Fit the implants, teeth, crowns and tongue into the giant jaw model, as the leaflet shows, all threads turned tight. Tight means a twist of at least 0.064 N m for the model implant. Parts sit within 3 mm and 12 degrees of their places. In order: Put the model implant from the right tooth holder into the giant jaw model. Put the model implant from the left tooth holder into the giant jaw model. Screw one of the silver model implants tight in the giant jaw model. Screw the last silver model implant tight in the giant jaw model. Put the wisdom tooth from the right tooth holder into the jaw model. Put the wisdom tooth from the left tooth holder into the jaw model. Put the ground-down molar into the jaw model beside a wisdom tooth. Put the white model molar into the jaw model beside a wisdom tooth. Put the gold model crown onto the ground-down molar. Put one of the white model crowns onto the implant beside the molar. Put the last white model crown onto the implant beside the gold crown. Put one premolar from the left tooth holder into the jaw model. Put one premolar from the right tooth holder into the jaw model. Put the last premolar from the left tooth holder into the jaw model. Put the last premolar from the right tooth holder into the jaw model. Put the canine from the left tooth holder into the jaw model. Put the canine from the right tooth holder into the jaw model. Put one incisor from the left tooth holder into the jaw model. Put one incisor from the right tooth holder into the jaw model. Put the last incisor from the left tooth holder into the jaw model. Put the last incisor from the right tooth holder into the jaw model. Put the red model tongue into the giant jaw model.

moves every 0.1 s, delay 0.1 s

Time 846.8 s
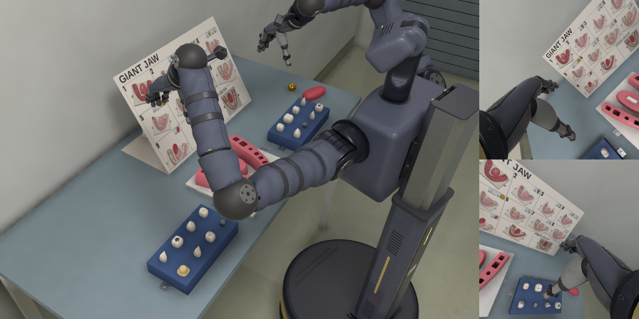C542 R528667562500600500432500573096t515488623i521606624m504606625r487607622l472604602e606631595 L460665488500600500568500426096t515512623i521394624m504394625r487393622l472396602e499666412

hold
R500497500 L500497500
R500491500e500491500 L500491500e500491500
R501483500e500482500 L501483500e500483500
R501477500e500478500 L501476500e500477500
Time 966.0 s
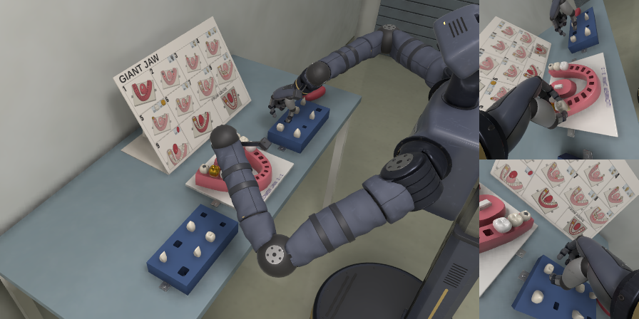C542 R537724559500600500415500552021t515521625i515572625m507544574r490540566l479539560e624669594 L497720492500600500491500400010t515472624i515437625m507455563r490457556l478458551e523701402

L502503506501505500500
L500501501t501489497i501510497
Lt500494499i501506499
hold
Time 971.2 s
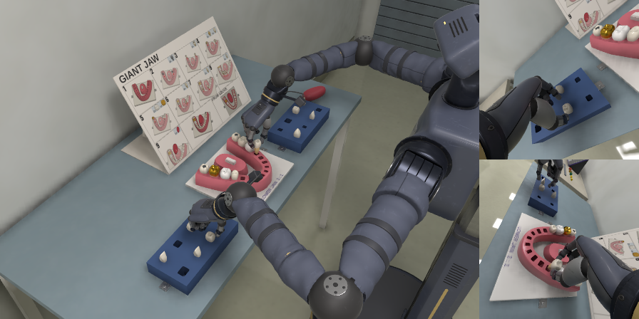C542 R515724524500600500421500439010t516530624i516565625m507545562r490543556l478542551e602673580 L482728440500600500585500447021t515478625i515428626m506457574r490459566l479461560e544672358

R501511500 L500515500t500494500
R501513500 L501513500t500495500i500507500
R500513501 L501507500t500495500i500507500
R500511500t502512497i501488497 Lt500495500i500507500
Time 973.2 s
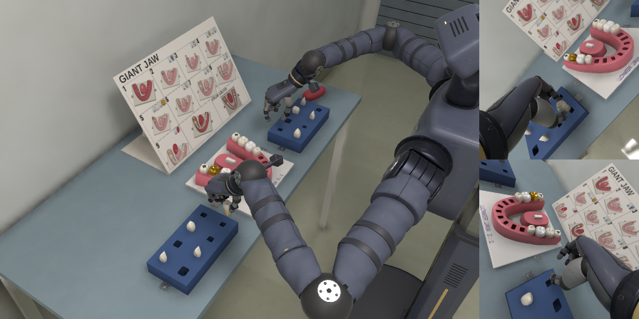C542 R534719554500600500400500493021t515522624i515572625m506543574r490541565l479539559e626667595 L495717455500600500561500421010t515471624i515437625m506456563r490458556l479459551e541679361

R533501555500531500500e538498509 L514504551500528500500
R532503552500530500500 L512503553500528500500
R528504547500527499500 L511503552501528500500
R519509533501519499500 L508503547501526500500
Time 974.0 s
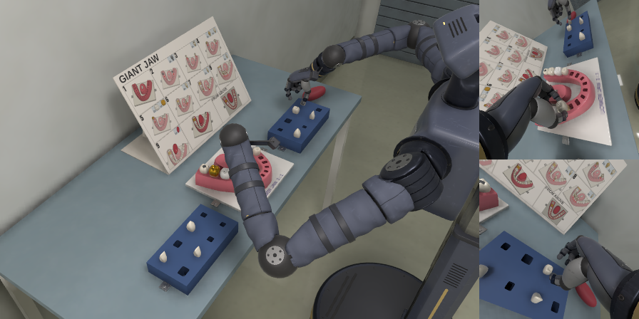C542 R552724585500600500415500552021t515522624i515572625m506543574r490540566l479540559e650668600 L504721494500600499491500400010t515471624i515437625m506456563r490458556l479459551e524703401

R500500499500500500500
hold
R500500500 L500500500
hold
hold
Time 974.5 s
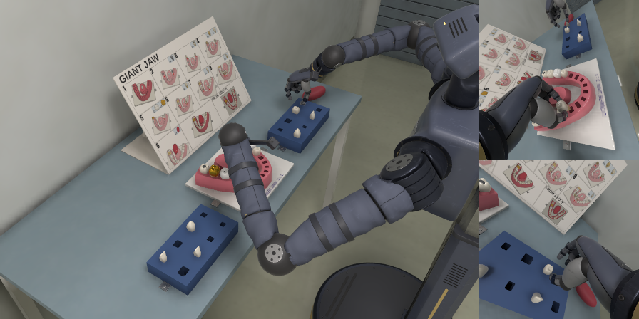C542 R552724585500600500415500552021t515522624i515572625m506543574r490540566l479540559e650668600 L504721495500600500489500401010t515471624i515437625m506456563r490458556l479459551e524704404

hold
R501507500 L500503500
R501515500 L499507501
R501518500 L500509501
R501517500t500504500i500497500 L500510500
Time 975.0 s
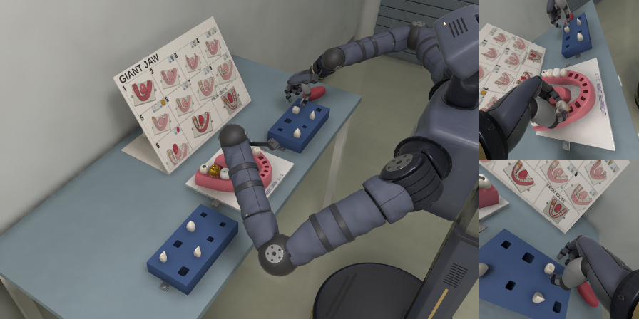C542 R553727585500600500415500552021t515522624i515572625m506543574r490540566l479540559e650670600 L504723495500600500489500401010t515471624i515437625m506456563r490458556l479459551e524704403

R501515500i500496500e500502500 L500511499
R500512499t500504500i500496500 L500513500
R500506499t500504500i500496500 L500513500
R500503500i500496500 L500511500t500488497i502513496m500499500r500499500l500499500
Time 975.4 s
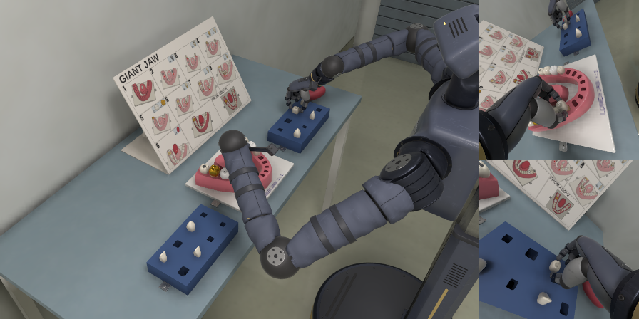C542 R553733585500600500415500552015t515526624i516569625m506543574r490540566l479540559e649672600 L504728496500600500489500401010t515471624i515437625m506456563r490458556l479459551e525706403

Rt500503500i500496500 L500507500t500496499i501504499l500499500
Rt499500500i499500500 Lt500501500i500499500m500501500r500501500l500501500
Rt500506498i500494498m500500499r500500499 Lt500502500i500498500m500501500r500501500l500501500
Rt501512496i502488496m500500497r500500497l500500497 Lt500503500i500497500
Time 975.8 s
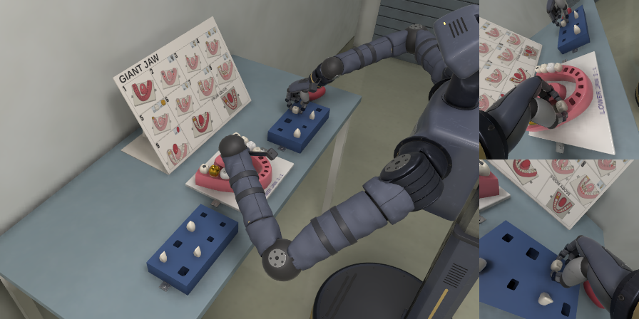C542 R553734585500600500415500552012t515528624i515566626m506543574r490540566l479540559e649672600 L504731496500600500489500401012t515473624i515435625m506456563r490458556l478459551e526707402

Rt502516495i503484495 Lt500504500i500496500
Rm500500497r500500497 Lt500505500i500494500m500500505r500501502l500500503
Rt501515496m500500497r500500497l501501498 Lt500503500i500496500m500501507r500501506l501501503
R500498500m500500497r500500497l501501498 L500498500m500501507r500501505l501501506
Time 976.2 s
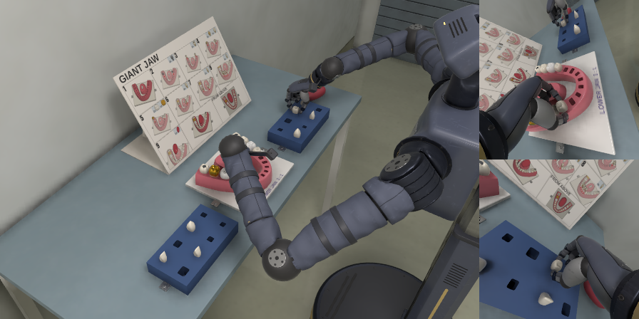C542 R553734585500600500415500552010t515529624i516564625m506543571r490540563l479540556e649672600 L504731496500600500489500401018t515477624i515430625m506456564r490459557l478459552e526707402

R500488500m500500497r500500497l500501498 L500488500m500500506
R500476499 L499477498500498500500r500500502l500501504
R498463498500499500500m500500497r500501497l500500498 L490474485500490500500r500500502l500500502
R493457494500497500500 L479478471500481500500i500501500m500499501r500500504l501500502
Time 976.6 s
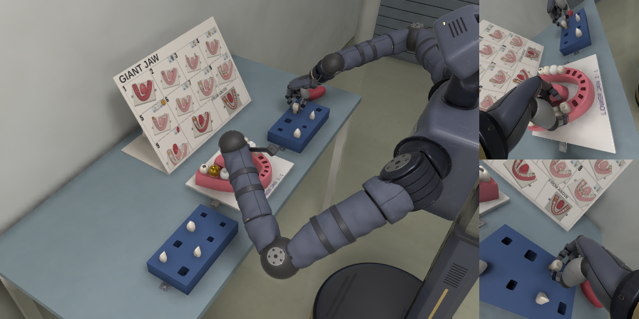C542 R553729585500600500415500552010t515529624i516564625m507543567r490540559l479541554e649670600 L503726495500600500490500400020t515478624i515428626m506457573r490460562l478461558e525705403

R479466481500489500500t502515496i501486496m500500497l500501498 L471488462500475500500t500495499i500506499r500500502l501500500
R466481468500481499500m500501498r500501499e466490496 L468497459500472500500t500499500i500501500r500500502l500500501
R463493459500477499500e462494494 L466502458499471500500t500495499i500505499r500499500l500500499
R466498455500476500500e464498493 L467504458499471500500t500501501i500498501r500500501l500500501
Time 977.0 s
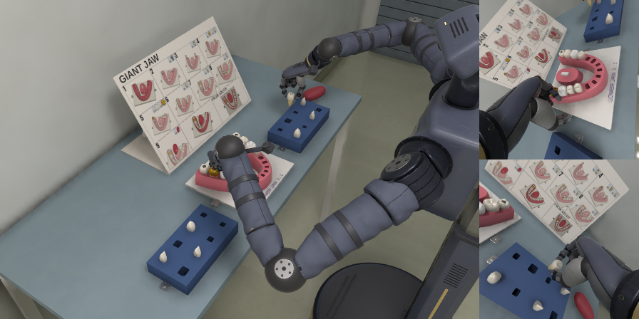C542 R544715577500600500407500538010t515529624i515565625m507544564r490541557l478542552e641665599 L492720480500600500526500403017t515476624i515431625m506456574r490460565l479461559e527700389

R472499451500475501500m500501499r499501499e466500491 L468504457500470500500i500498500
R477499449500475501500 L469503458500471501500
R480500447499475500500 L471503461500473501500
R481500446499475500500 L473504465500476500500l500500499
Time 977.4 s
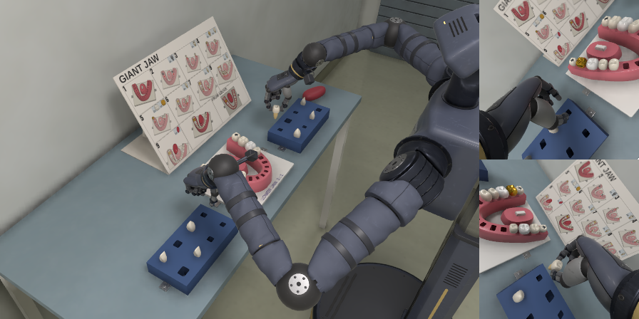C542 R531714555501600501400501500010t516530624i515565625m507545563r490542556l478542551e626664595 L477722461500600500565500424018t515477625i515430625m506456574r490460566l479461560e533695377

R482500446500476501500 L480505474499482500500
R483501448500476501500e467501481 L487505484499489500500
R485506452499478500500 L494503492499495500500
R488511459499481500500
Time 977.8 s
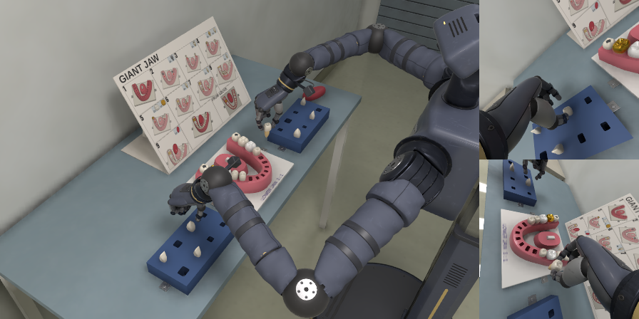C542 R523714531500600500407501463010t516530624i515565625m507545562r490542556l478542551e610666587 L468724450501600500584500446019t515477625i515429625m506456574r490460566l478461559e535693373

R493515474500488501500
R497515490500495501500 L501499501500500501500
R500510498
L501499501500500500500
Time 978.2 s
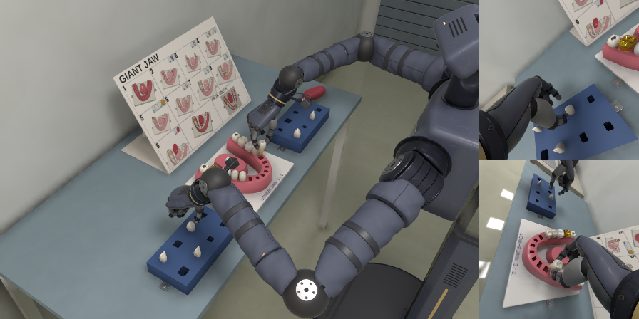C542 R519720519500600500416501446010t516530624i515565625m507545562r490542556l478542551e602670581 L468724449500600500585500447019t515477625i515429625m506456574r490460566l478461559e535693373

hold
hold
hold
hold
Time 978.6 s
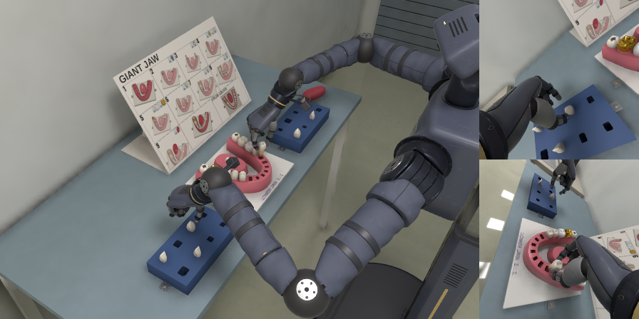C542 R519721519500600500416500446010t516530624i515565625m507545562r490542556l478542551e602671581 L468724449500600500585500447019t515477625i515429625m506456574r490460566l478461559e535693373

hold
R500504500 L501508499
R499508500t500513496i502487496r500501499 L501515499
R499510500 L500517499
R500510501 L500516500t500495500i499503500
